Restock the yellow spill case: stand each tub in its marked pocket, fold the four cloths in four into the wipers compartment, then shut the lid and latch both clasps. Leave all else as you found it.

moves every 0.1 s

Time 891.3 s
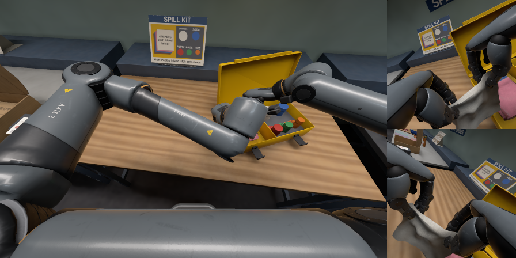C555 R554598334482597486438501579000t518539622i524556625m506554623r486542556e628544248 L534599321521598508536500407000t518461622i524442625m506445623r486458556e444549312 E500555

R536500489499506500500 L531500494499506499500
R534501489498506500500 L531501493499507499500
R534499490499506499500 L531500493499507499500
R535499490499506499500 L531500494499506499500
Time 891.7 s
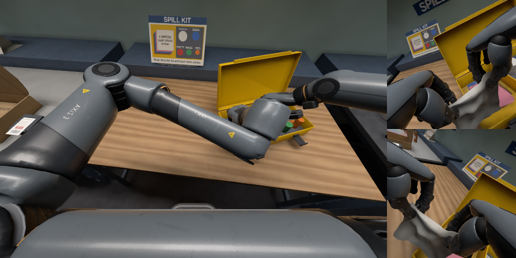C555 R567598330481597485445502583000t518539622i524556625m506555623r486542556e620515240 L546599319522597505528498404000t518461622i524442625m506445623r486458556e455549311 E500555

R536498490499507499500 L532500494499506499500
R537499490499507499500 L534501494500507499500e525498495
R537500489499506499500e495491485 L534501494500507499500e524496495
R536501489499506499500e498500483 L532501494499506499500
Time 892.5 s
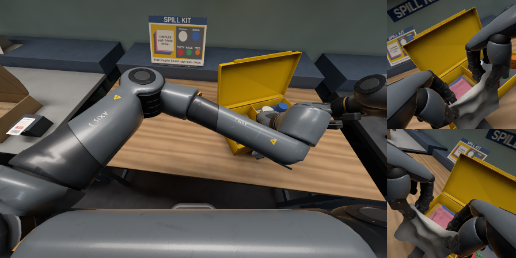C555 R594602322481597486460505592000t517539622i524556625m506555623r486542556e616508232 L572603314524597498511495401000t518461622i524442625m506445623r486458556e473550307 E500555

R503518500498500499500 L501518501498500499500
R501516501 L499517501498500499500
R500515501499501499500 L499517500
R500515500498500499500 L499516500499500499500
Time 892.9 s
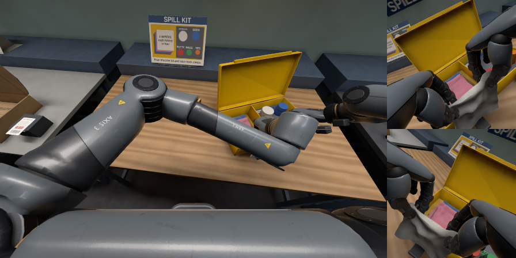C555 R595609321482597484461508592000t517539622i524556625m506555623r486542556e619512234 L573611314525597495510492401000t518461622i524442625m506445623r486458556e474554306 E500555

R501513500 L499513501
R501510501 L499511501499500499500
R501505501
L499502500
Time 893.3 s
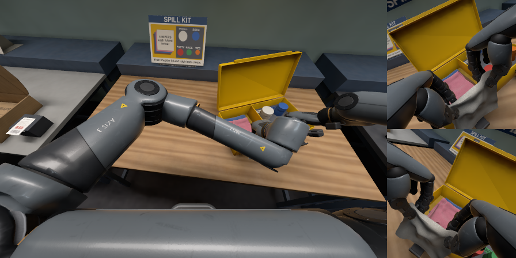C555 R595614321482597482460509591000t517539622i524556625m506555623r486542556e620514236 L573615314526596494510491401000t518461622i524442625m506445623r486458556e473556306 E500555

hold
hold
hold
hold
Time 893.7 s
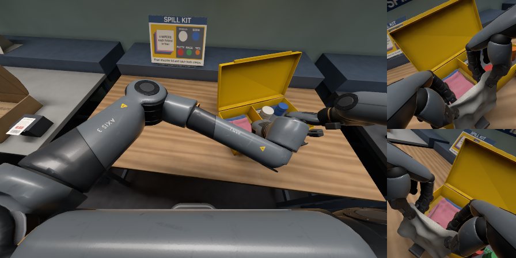C555 R595614322482597482460509591000t517539622i524556625m506555623r486542556e621514236 L573615314526596494510491401000t518461622i524442625m506445623r486458556e473556306 E500555

hold
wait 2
R500500500 L499501501
R500502503498501499500 L498503504498500500500
R499505507497501499500 L497505507497500499500e495499502
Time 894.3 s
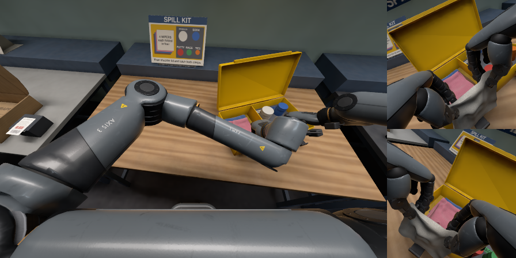C555 R595614322482597481461511591000t517539622i524556625m506555623r486542556e621515237 L572616315526596493510490401000t518461622i524442625m506445623r486458556e472557306 E500555

R498507511496500499500 L496507511496500499500
R497507513495500498500 L495508514495500499500
R497507515495501498500 L495507515494500498500
R497505516495501498500 L495506515494500498500
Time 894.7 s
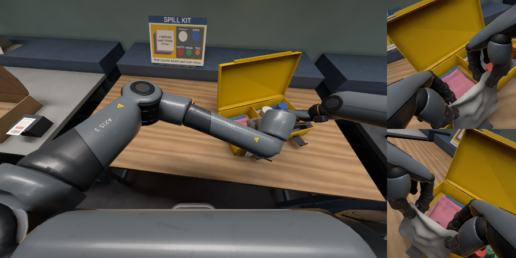C555 R593617327484595474461518591000t517539622i524556625m506554623r486542556e625525240 L571619320528595486509483402000t518461622i524442625m506445623r486458556e469558307 E500555

R496505516494501498500 L494506516494500498500
R495505517494500497500 L494506517494500498500
R495507518495500498500 L494508517495500499500
R496509517496500498500 L494510516496500499500
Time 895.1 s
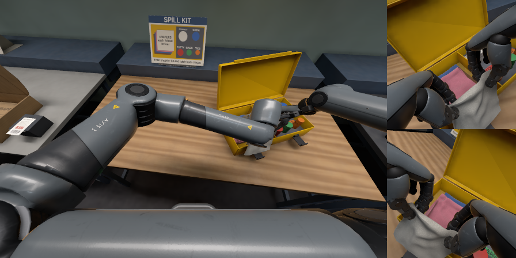C555 R591620334486593466462527589000t517539622i524556625m506554623r486542556e628540246 L569621327530593478508475404000t518461622i524442625m506445623r486458556e466560308 E500555

R497510514497500498500 L495511515496500499500
R497510513498500499500 L495511513497500499500
R497511512498500499500 L495512512498500499500
R497511511498500499500 L495512511498500499500
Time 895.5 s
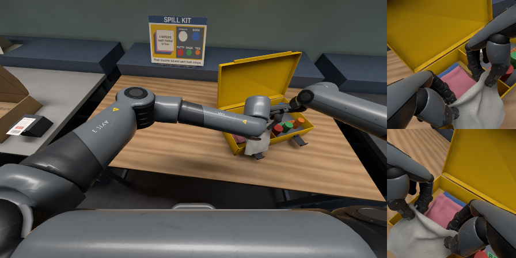C555 R590624339487592462463531588000t517539622i524556625m506554623r486542556e628551252 L567626332531591474508470405000t518461622i524442625m506445623r486458556e464563308 E500555

R498512510 L496512511e499502500
R498512510 L496513511499499500500
R498512509 L496513509
R498512508 L496514508501500500500
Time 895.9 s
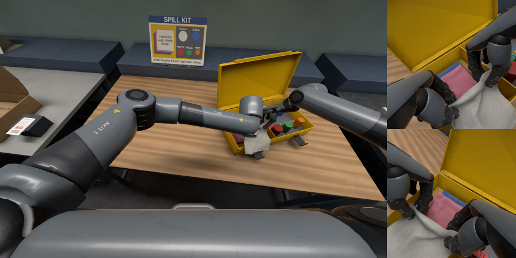C555 R588630343488591461463532587000t517539622i524556625m506554623r486542556e626557257 L566631336532591472508468405000t518461622i524442625m506445623r486458556e464564307 E500555

R499512507502500500500 L496513508
R499511507t501514495 L497512507501500500500
R499510506 L497511506501500501500
R500508504501500500500m500494497 L498509505502500501500
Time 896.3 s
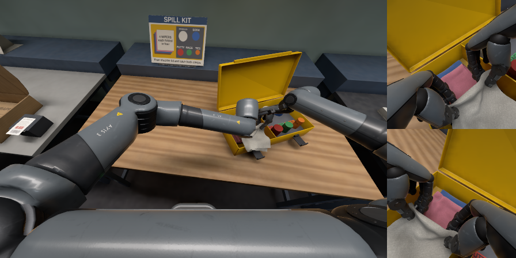C555 R588634346488592462463531588000t517539623i524556625m506555623r486542556e625562259 L565635339532591474508470405000t518461622i524442625m506445623r486458556e465566306 E500555

R501504502 L498505503
R501501501
hold
hold
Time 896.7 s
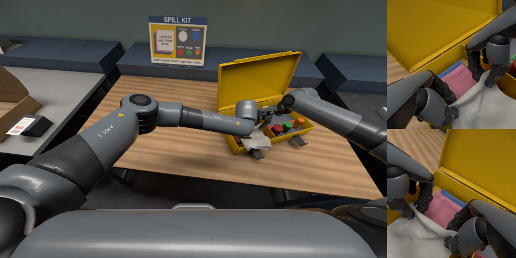C555 R587636347487592463463531588000t517539623i524556625m506555623r486542556e625563260 L565637340531592475508471405000t518461622i524442625m506445623r486458556e465567306 E500555

L499501501
hold
hold
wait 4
R500501503501500500500 L498503503
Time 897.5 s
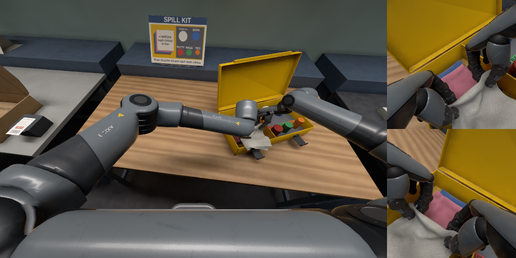C555 R587636347487592463463531588000t517539623i524556625m506555623r486542556e625563260 L565637340531592475508471405000t518461622i524442625m506445623r486458556e465567306 E500555

R499504506502500500500 L496505507501500500500
R498506509503500501500 L495507510502500501500
R497507511503500501500 L495509512503500501500
R498508512503501501500 L495509512503500501500
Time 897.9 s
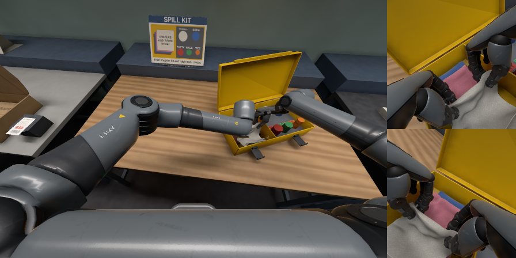C555 R586638351486593466463527589000t517539623i524556625m506555623r486542556e623565261 L564640344530593477508474404000t518461622i524442625m506445623r486458556e465568306 E500555

R497508512503501501500 L495509512503500501500
R497507511504500501500 L495508513503500501500
R497507511505500500500 L495508513504500501500e502499499
R498507512505500501500 L495507513505500501500
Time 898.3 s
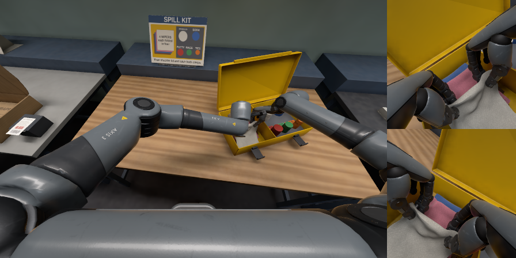C555 R584642356485594470463522590000t517539623i524556625m506555623r486542556e621569264 L562643349529594481508478403000t518461622i524442625m506445623r486458556e466569305 E500555

R497506513505500501500 L495507513505500502500
R497506513505500501500 L495507513505500502500
R498505512505500501500 L495506513505500501500
R498504511506500502500 L495505513505500501500
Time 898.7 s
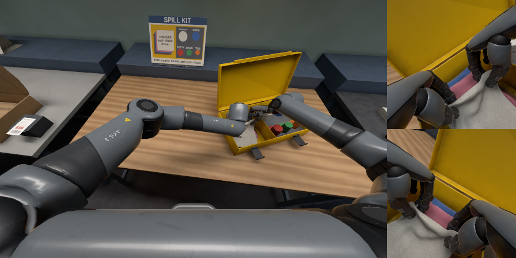C555 R583645361483596476463516591000t517539623i524556625m506555623r486542556e619573266 L560646355527596488508485401000t518461622i524442625m506445623r486458556e467570304 E500555

R498503511506500502500 L495504512506500502500
R498503510506500501500 L495503511506500502500
R498502510505500501500 L496503510505500501500
R499501509505501501500 L496503509505499501500
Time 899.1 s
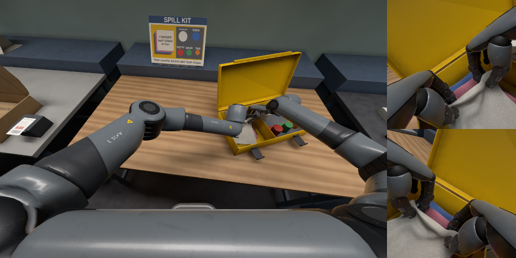C555 R581647366481597483462509592000t517539623i524556625m506555623r486542556e618575267 L559647359525597494508492401000t518460622i524442625m506445623r486458556e468571304 E500555

R499501508505501501500 L496503508505500501500
R499501506505500501500 L497502507504500501500
R500501505504500501500 L497502506503500501500
R501500503502500501500 L498501503502500501500
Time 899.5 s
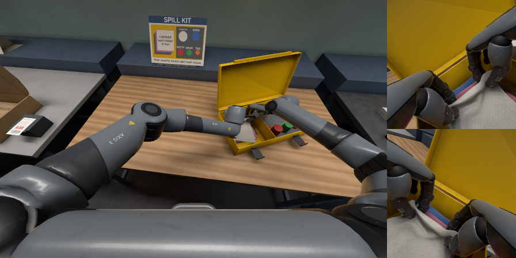C555 R581647369480597490463502593000t517539623i524556625m506555624r486542556e617577267 L558648363523597500508498400000t518460622i524442625m506445623r486458556e469572303 E500555

hold
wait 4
Rt501512496i499492497m500495498 Lt500489496i499508497m500505498r500500501
R501498499t500503498i500498498m500501499r500499504 L499499500t500497498i500502498m500499499r500501504
Rt500492501i501507500m500509501r500497507 L499498500t499508501i501494500m500492501r500502508
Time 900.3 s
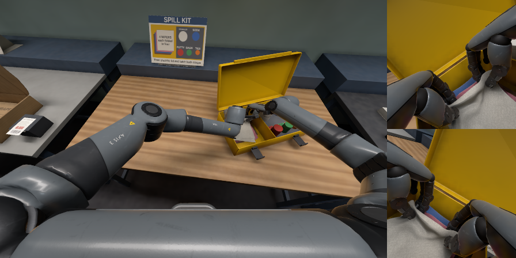C555 R580647369479597490463501593000t517539623i524557625m506555624r487542557e617577267 L558648363523597501508499400001t518461622i524442624m506444624r487458558e469572303 E500555

R502498499t499488501i501510500m500511501r500499506 L499498500t499512501i501492500m500489501r500500507
R501498499t499488501i501509500m500510501r500500506 L500497499t499513501i501492500m500491501r500500506
R500498499m500504500r500500504 L500496498t499507500i500496500r500501503
R500498499t500498500i500501500 L500494498t500502500r500501502
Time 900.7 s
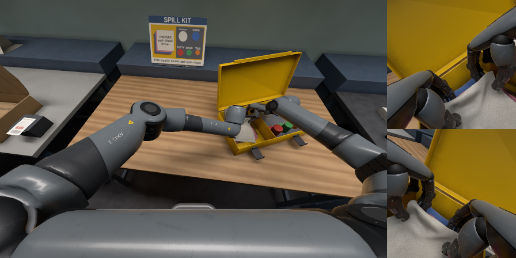C555 R581647369479597490463501593022t517528623i525566624m506566625r487541565e617577267 L558647363523597501508499400022t517472623i525434624m506434624r487459566e469571304 E500555

R500498499 L501491498
R499497499 L501488498e498491504
R500495499 L501487497
R500493499 L500487497
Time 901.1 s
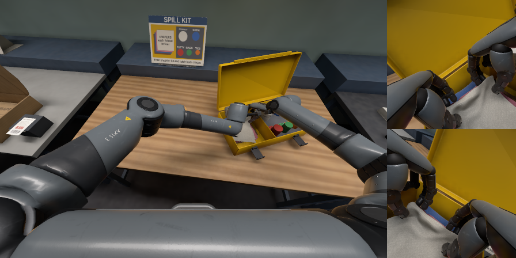C555 R581645369479597491463501593023t517527623i525566624m506567624r487540566e618576266 L558642362523597501508500400023t517473623i525433624m506433624r487460567e467568305 E500555

R500492498 L501487496
R500491498 L501484496
R501490498 L501480495
R501491498 L502474493
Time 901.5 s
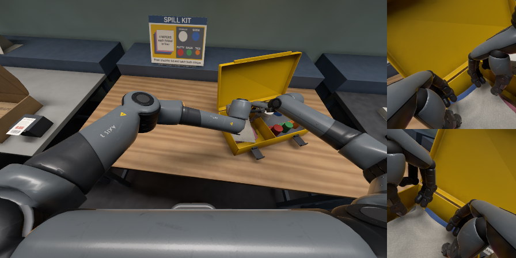C555 R581642368479597491463501593023t517527623i525566624m506567624r487540566e619574265 L558637360523597501508500400023t517473623i525433624m506433624r487460567e465565307 E500555

R500491497 L502469491e495482506
R500491497 L499465490501501500500e490478507
R501490497 L496464487502503501500
R500488497 L488470486503507502500
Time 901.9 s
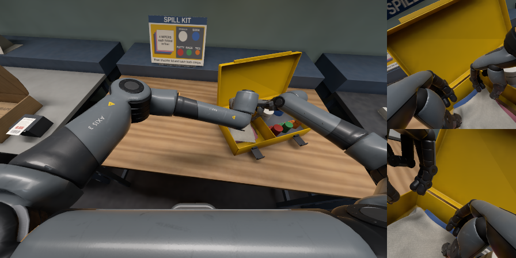C555 R581637367479597491463501593023t517527623i525566624m506567624r487540566e620572264 L558621355522597503506501400023t517473623i525433624m506433624r487460567e461556309 E500555

R500486497 L481479485504511502500
R501483495 L477487487505513502500
R501480494 L476494488505513502500
R502476494 L475498488505512503500e469490501
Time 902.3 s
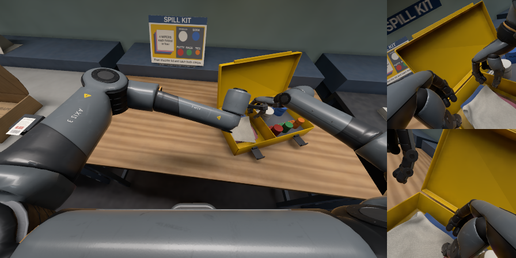C555 R582631365479597491463501593023t517527623i525566624m506567624r487540566e623568261 L550615350521598506491508401023t517473623i525433624m506433624r487460567e447552311 E500555

R503474493500500499500e507481493 L475498488505512503500
R506474493501500498500 L476497488505513502500
R508474494502500498500 L475498488505513502500
R510476495503500497500 L475499488505513503500
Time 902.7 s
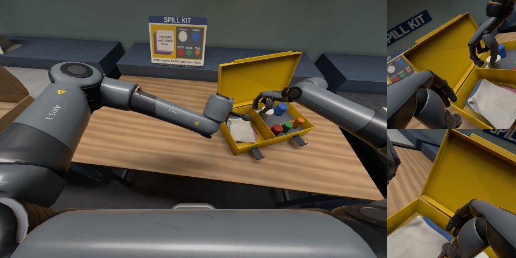C555 R584621363481598492463500593023t517527623i525566624m506567624r487540566e626560258 L540614345519598510472515405023t517473623i525433624m506433624r487460567e433548310 E500555

R514477496504500496500 L475498489505512503500
R517480497505500495500 L476498488505512502500
R518482498506500494500 L476498488505513502500
R518486498505501494500 L476497488505513502500e470490488
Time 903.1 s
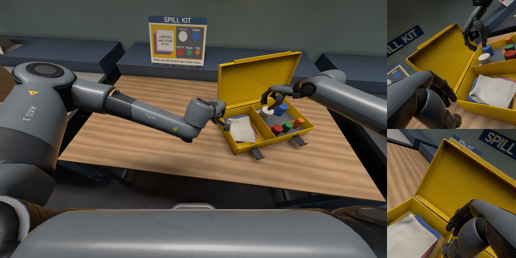C555 R592610361489599500463496593023t517527623i525566624m506567624r487540566e628552252 L528613339517597515452522415023t517473623i525433624m506433624r487460567e420546306 E500555

R515489499505501495500 L476498489505512502500
R513491499504500496500 L480498491504510502500
R510493500503500496500 L484499492503508502500
R507495500502500497500 L488499494502506502500
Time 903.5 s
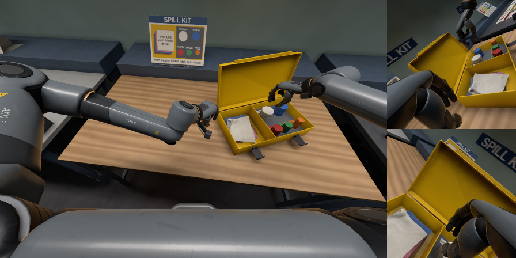C555 R598606361496600506463492593023t517527623i525566624m506567624r487540566e629547249 L519612335517597519439526425023t517473623i525433624m506433624r487460567e410543301 E500555

R505497500502500498500 L492500496501504501500
R503498500 L496500499
hold
L500500500500500500500
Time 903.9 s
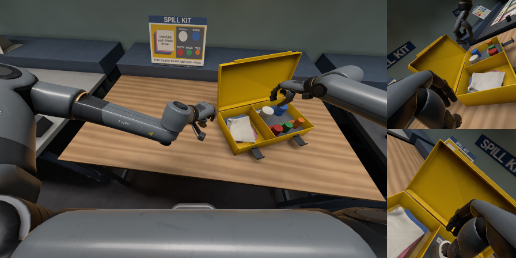C555 R599605361497600508463491593023t517527623i525566624m506567624r487540566e629546248 L517612334517597520436526428023t517473623i525433624m506433624r487460567e407543299 E500555

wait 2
Rt500496501i501506502m500502501r500500501
Rt500484502i502518503m500513502r500499513
Rt500470501i503531501m500523503r500511539
Rt500468498i503530497m500528501r497547552
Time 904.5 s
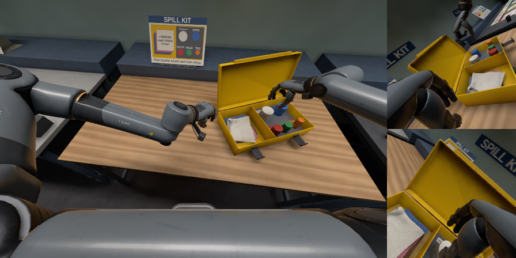C555 R599605361497600508463491593044t516517625i526580627m506575626r487539576e629546248 L517612334517597520436526428023t517473623i525433624m506433624r487460567e407543299 E500555

Rt501476496i502520496m500526498r495564537
Rm500518497r496546513
Rr498524499
Rr499510498
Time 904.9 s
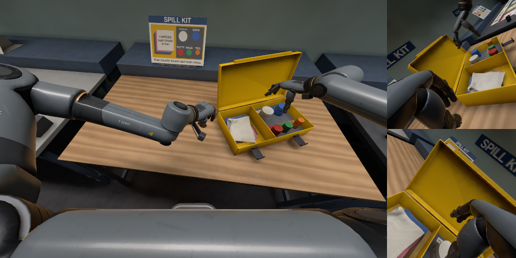C555 R599605361497600508463491593096t517488622i529605624m506606625r483601622e629546248 L517612334517597520436526428023t517473623i525433624m506433624r487460567e407543299 E500555

hold
R500498501t500504501i499495501m500495500r500495499
R498494503t500510502i499489501m500489500r501488500
R496488506t499514501i499489500m500488500r501488500
